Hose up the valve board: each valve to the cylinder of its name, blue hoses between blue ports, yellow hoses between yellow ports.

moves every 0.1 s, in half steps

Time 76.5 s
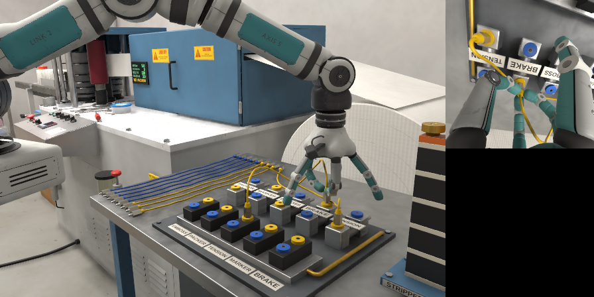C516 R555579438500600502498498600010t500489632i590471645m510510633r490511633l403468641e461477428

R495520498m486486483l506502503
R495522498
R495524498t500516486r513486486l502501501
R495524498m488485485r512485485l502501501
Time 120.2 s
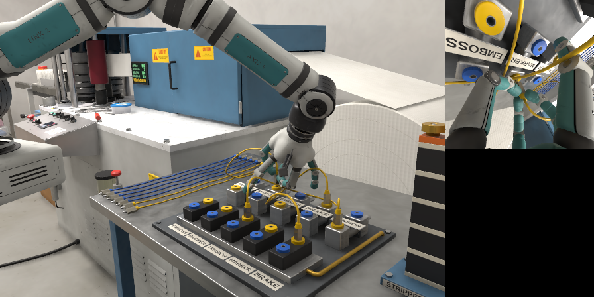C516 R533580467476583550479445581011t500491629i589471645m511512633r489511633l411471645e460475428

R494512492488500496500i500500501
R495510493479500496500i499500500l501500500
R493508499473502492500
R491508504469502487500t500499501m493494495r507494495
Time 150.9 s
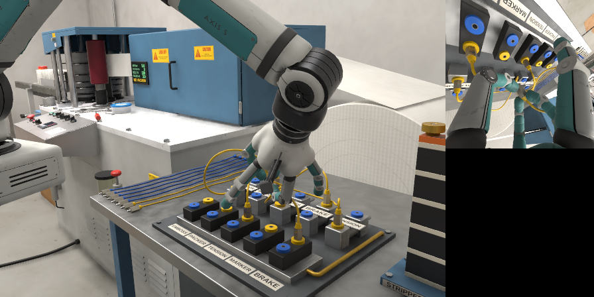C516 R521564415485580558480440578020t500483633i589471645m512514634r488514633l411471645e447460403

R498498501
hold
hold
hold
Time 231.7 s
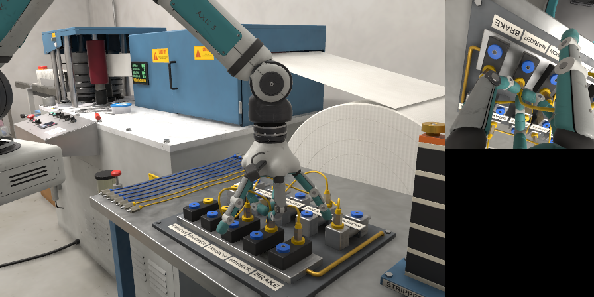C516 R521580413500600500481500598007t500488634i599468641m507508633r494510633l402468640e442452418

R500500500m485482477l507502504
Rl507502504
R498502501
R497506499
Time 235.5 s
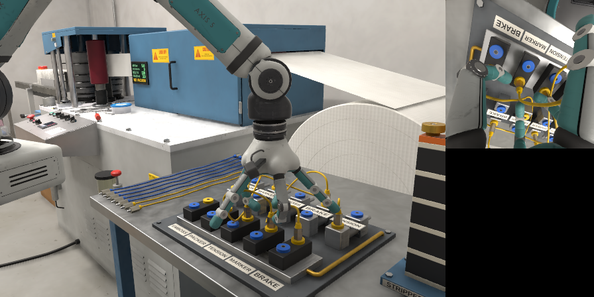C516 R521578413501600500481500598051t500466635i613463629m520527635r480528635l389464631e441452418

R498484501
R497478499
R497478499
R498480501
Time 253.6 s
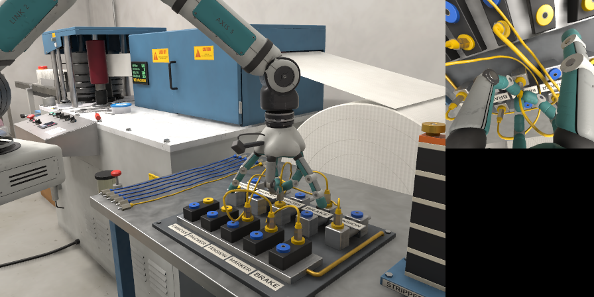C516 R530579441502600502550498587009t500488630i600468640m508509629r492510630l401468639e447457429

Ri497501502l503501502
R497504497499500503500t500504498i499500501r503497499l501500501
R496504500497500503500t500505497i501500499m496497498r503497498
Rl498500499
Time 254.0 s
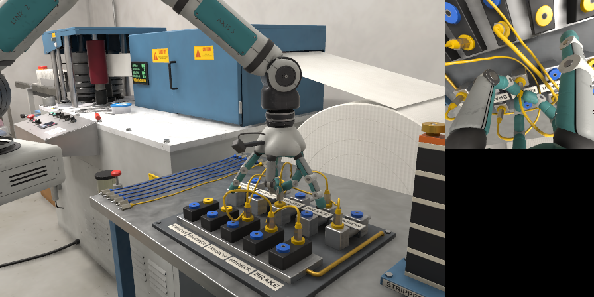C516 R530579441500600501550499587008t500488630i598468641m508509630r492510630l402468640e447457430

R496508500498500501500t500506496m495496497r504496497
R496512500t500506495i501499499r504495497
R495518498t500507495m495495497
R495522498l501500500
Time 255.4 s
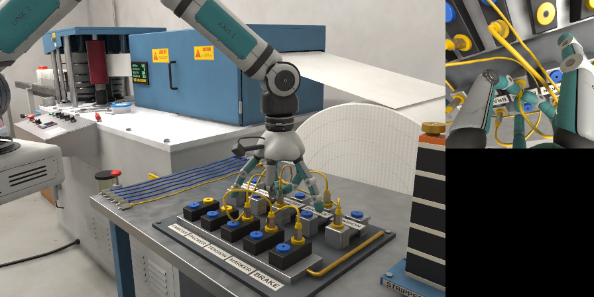C516 R530581441501600500550499587008t500487631i595469642m508509629r492509629l406469642e448458430

R497500499t500513489i498501502m492492493r508491493l502500502
R497496499t500513489i498501501
Rt500506495i499500500m496496497r504496497l501500500
Rt500500499i501500499m500500499r500500499l500500499
R497496499t500499499i502499499l499500499
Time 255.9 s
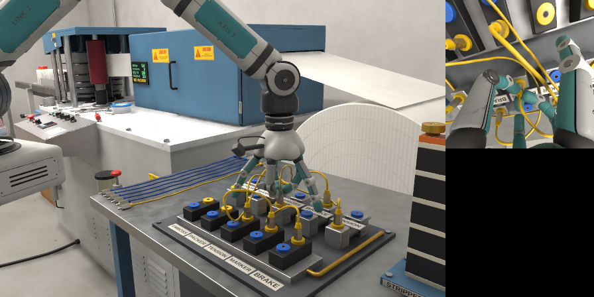C516 R530581441501600500550499587008t500488631i593470643m508508630r492509630l408470643e447458430

Rm501501499r499501499
Rt500498500r499501500
R497498499t500497500m502502500r498502500
Rt500493501i508497495m504507502r496506502l492497495
Rt500490501i512496492m506510503r494510503l487496491
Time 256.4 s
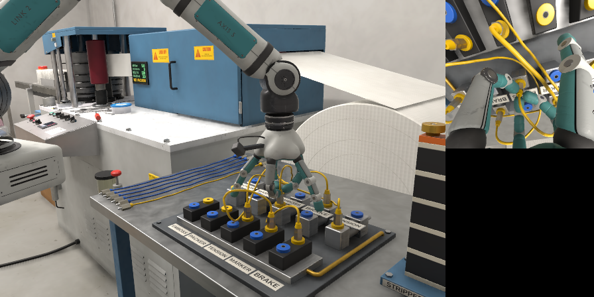C516 R530581441501600500550499587014t500484631i595469642m510511629r490511629l405469642e447458430

Rt500488501i513496491m507512503r493512503l485495490
Rt500488501i511496491m508512503r492512504l488496492
Rt500489503i508498494m506510504r493510504
Rt500493503i505498495r496506503l497499497
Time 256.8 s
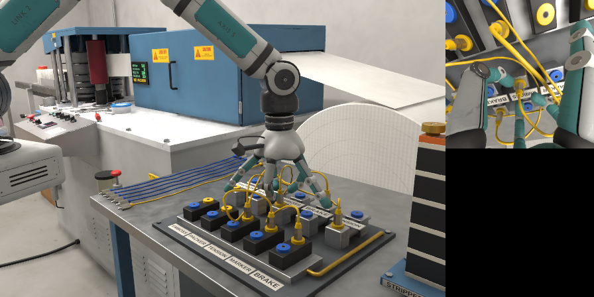C516 R530581441501600500550499587044t500470633i610464632m518524633r482524634l389464631e447458430

hold
Rl497499497
Ri501500499m501501500
R497496499
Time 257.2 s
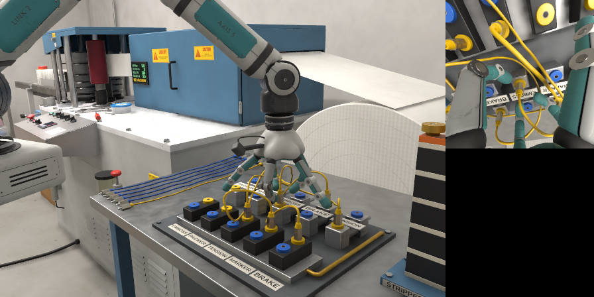C516 R530581441501600500550499587051t500466635i612463629m520527635r480527635l389464631e447458430

R497494499
R497492499
R498490501
R498488501
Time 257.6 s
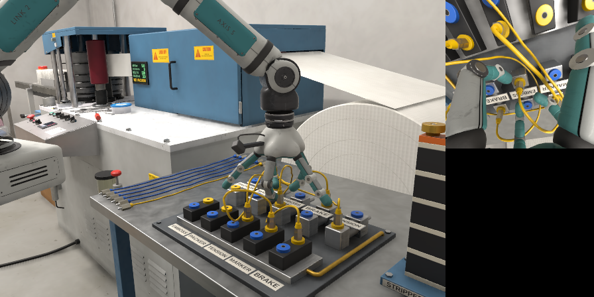C516 R530579441501600500550499587052t500466635i612464629m520528635r480527635l389464630e447457430

R497484499499500503500
R499478498
R500476500
R497478499
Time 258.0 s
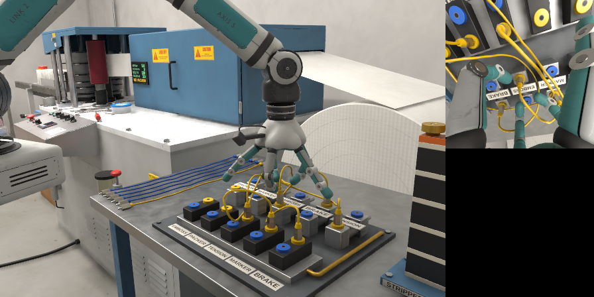C516 R530575441500600500550500587052t500466635i612464629m520528635r480527635l388464630e446456430

R497478499
R497474499
R497468499
R497462499
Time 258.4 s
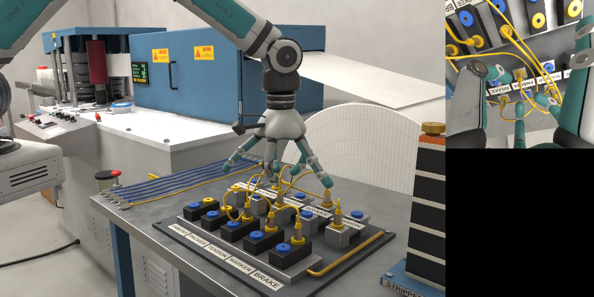C516 R530569441500600500550500587052t500466635i612464629m520528635r480527635l388464630e444454430

R497454499
R498446501m500499500l499500499
R498440501t500504498m498497498r502497498
R497434499t500505498m497496498
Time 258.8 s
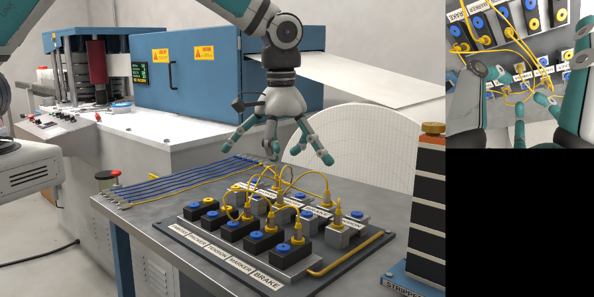C516 R530557441500600500550500587049t500468634i612464629m519526634r481526634l389464631e440450429

R497436499t500505498m497496498r503497498
R497444499t500499500m500501500r499501500
R497464499t500504497i499500501m497496497r503496497l499500499
R497484499t500498499i501500500m499499499r501499499l498499497
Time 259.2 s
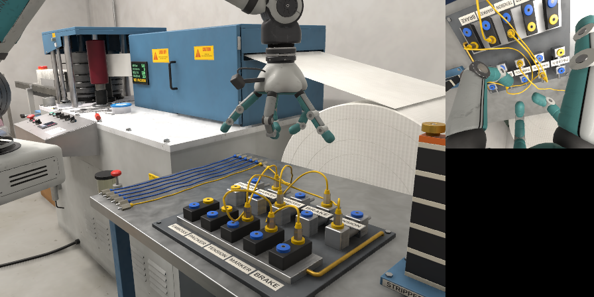C516 R530547441500600500550500587042t500471632i612464629m517524632r483524632l390464632e436448429

Rt500502500m499499500
Rt500503499i498501502m497496498r503495498l498499498
Rt500499501i499500501m500500501r500500501l496499496
Rt500502500m499499500r500499500l496499496
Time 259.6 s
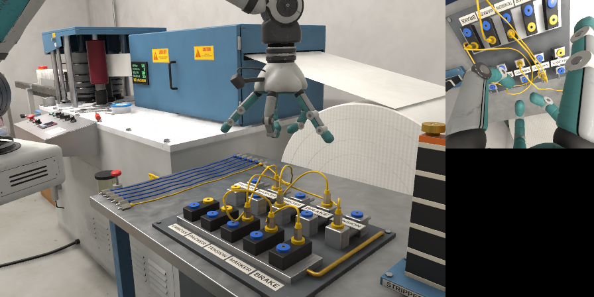C516 R530547441500600500550500587037t500472632i612464630m515521632r485521632l391464633e436447428

R499498507500504500500t500499501m502502501r498502501
R500500537500514500500
R502502568500528500500
R503502596500548500500
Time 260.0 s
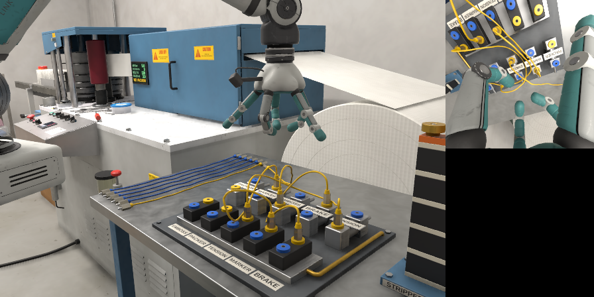C516 R531548452500600499563501577040t500472633i613463629m517523632r483523632l391465633e437449432

R504502613502564499500
R505504615502572499500
R504504609500576500500
R504502602501578502500
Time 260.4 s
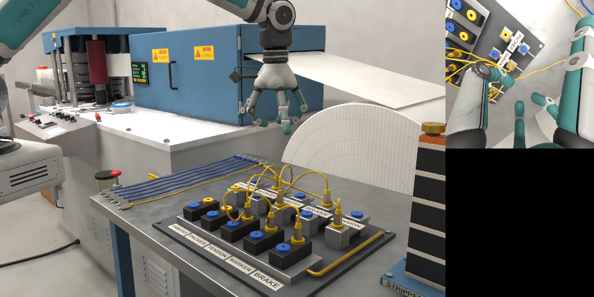C516 R532549477499600499595501532041t500472633i613463629m517523632r483523632l391465633e441454442

R503502596502578504500
R504502594502578506500
R504502594503578507500
R504502594505576507500
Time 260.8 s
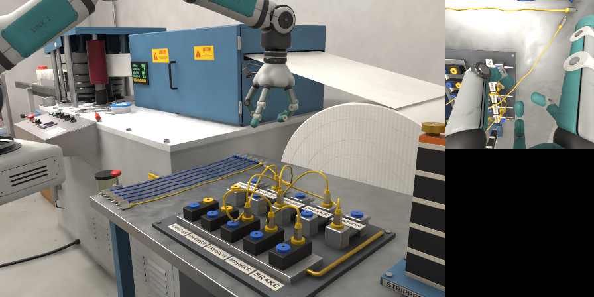C516 R533550499494600502596506473041t500472633i613463629m517523632r483523632l391465633e446464452

R502504594505576507500
R504504598508578508500
R504506602509576507500
R504512609511574506500
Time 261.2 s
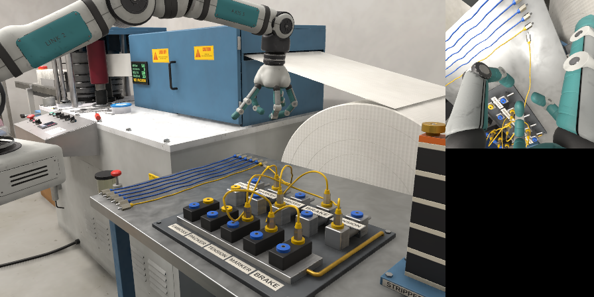C516 R534551522493599511565513425041t500472633i613463629m517523632r483523632l391465633e451477461

R504520613513570505500
R505540606512556504500
R505560589512540502500
R503588553509522501500
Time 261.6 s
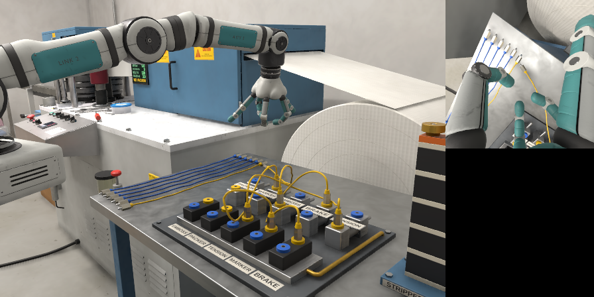C516 R535563544496598521532522408041t500472633i613463629m517523632r483523632l391465633e454497471

R501606517509506501500
R500600500
R500582496
R498562496
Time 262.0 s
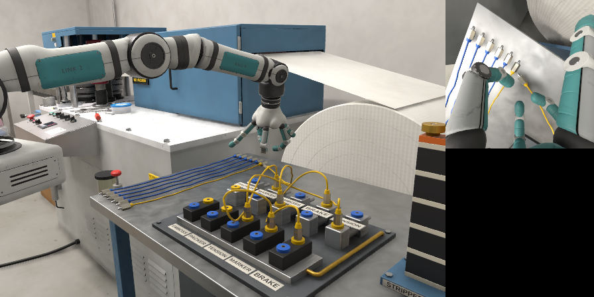C516 R535584545495597524531524408041t500472633i613463629m517523632r483523632l391465633e456505472

R499542498
R497520499
R497504499
R497498497
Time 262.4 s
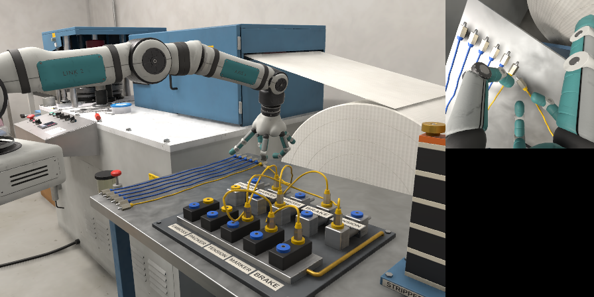C516 R536588545496597524531525408041t500472633i613463629m517523632r483523632l391465633e456508472

hold
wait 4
R498496496
hold
R497498497
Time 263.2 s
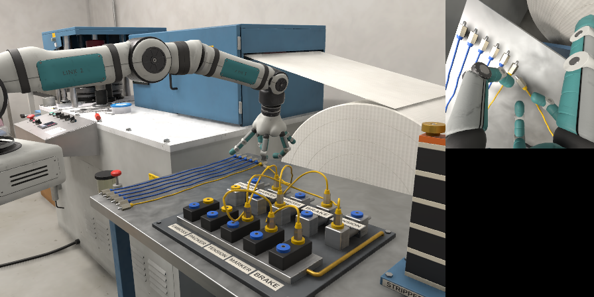C516 R536588544496597524531525408041t500472633i613463629m517523632r483523632l391465633e456507472

hold
hold
R497522499
R496546500500498500500
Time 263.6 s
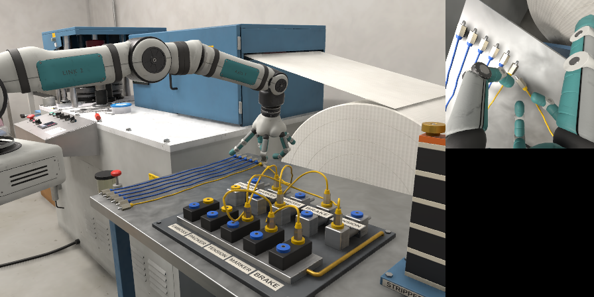C516 R535590544496597524531524408041t500472633i613463629m517523632r483523632l391465633e456508472

R496544500
R497524499
R498512496
R498506496t500502500m499499500r501499500
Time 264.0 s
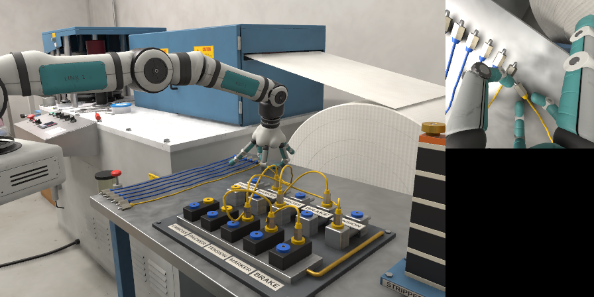C516 R535597544495597524532524408041t500472633i613463629m517523632r483523632l391465633e457513472

R497502499t500505500m497496500r503497500
R497500499t500505500
R497500499t500505500m497496500r503496500
Rt500504500m497496500r503496500
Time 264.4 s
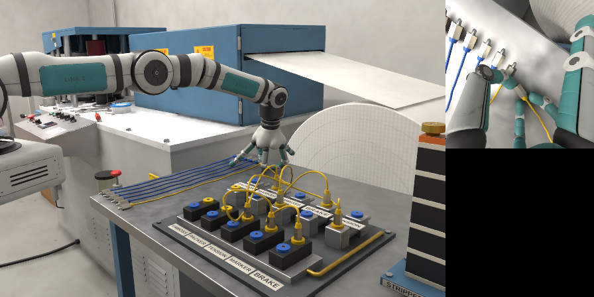C516 R535598545495597524532524408032t500477633i613463629m514520632r485520632l391465633e457514472

R497500497t500504500m497496500r503496500
R497498497t500504500m497496500r503496500
R497490499t500504500m497496500r503496500
R497480499t500504500m497496500r503496500
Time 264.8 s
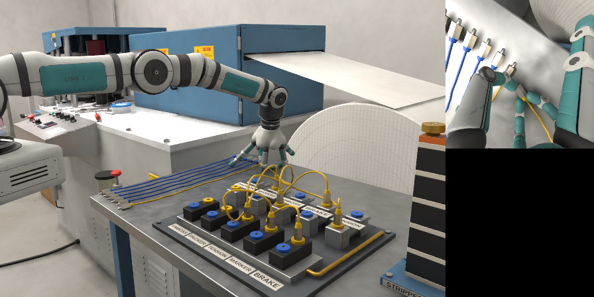C516 R535598545495597524532524408022t500481633i613463629m512516633r488516633l391465633e457514472

R497464499t500500499m499499499r501499499
R497454497t500502497i498501502m498498497r502498497l498499498
R497454497t500504496i495502505m497497496r503497496l502501501
R499464498i493502506l505502504
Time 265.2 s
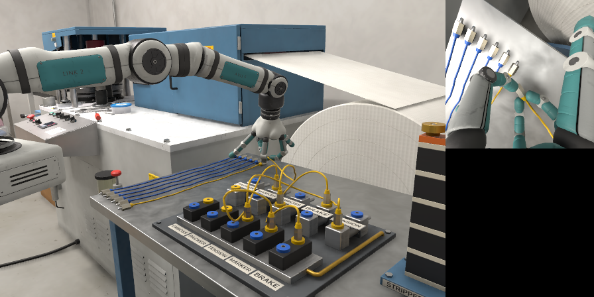C516 R535589545495597524532525408021t500482632i611464631m512514632r488515632l392465634e456507472

R499480498i493502506l506502505
Ri494502505l504501503
Ri494502505
Ri495502504l501500501
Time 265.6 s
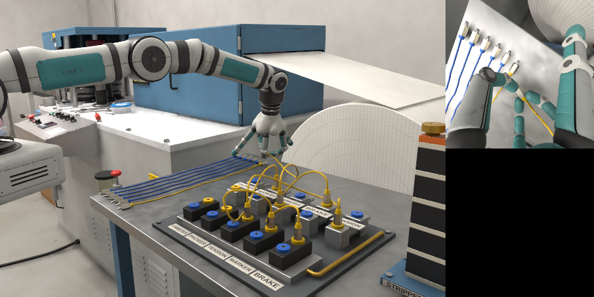C516 R535587544495597524532524408020t500483632i604466637m512514632r488515632l399467639e456507472

hold
hold
hold
hold
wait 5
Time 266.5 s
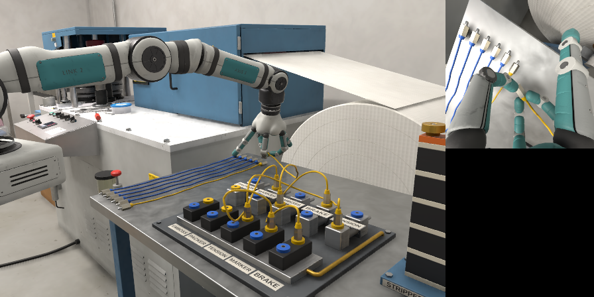C516 R535587544495597524532524408020t500483632i600468640m512514632r488515632l401468641e456507472

R497492497499498498500i499500500m496498497r504498497l499500499
R491472489497490499500
R487446479493480499500m495498497
R482420468490466496500i496501502
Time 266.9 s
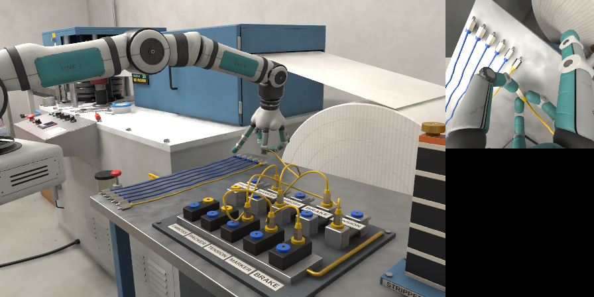C516 R534581542494598521539522411020t500483632i599468640m512514632r488515632l404469643e455501471

R477402460486454493500i494502503
R473394451485442489500r505497497
R468396444483434485500i495502503
R464406435482430484500i495502502
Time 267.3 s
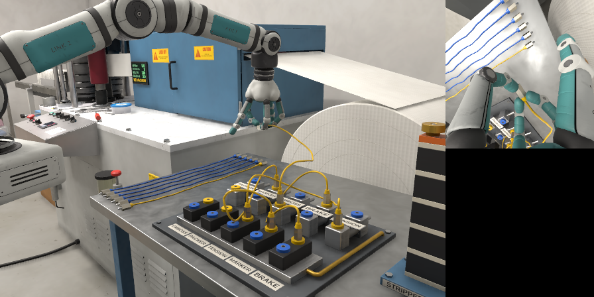C516 R529559532497600509574508433020t500483632i593470643m511515632r488515632l405469643e449480468

R462418429484428483500
R460434426488428481500
R460446424490430480500
R459458417493432479500
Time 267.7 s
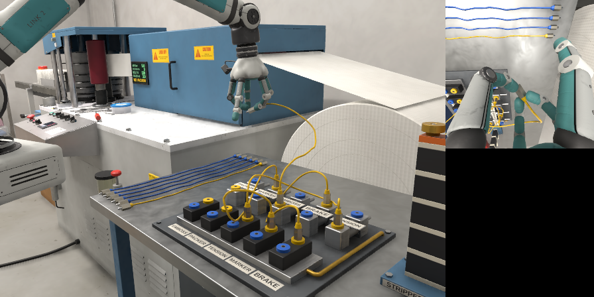C516 R521545516510600501598491482020t500483632i589471645m511515632r488515632l405469643e434456458

R458468414497430477500
R456476414502430478500
R456484414502432480500
R461492421503438481500
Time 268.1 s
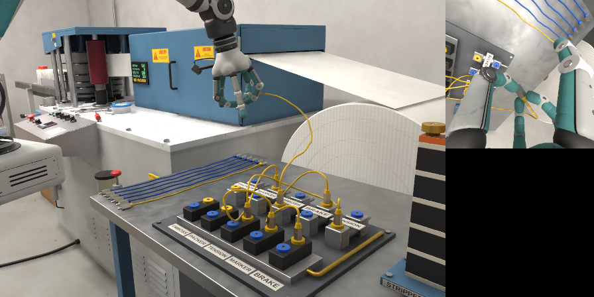C516 R512539497525596511590473534020t500483632i589471645m511515632r488515632l405469643e416439441

R467498431506448484500
R469500437506452489500
R472500438507454491500
R474502442509458490500
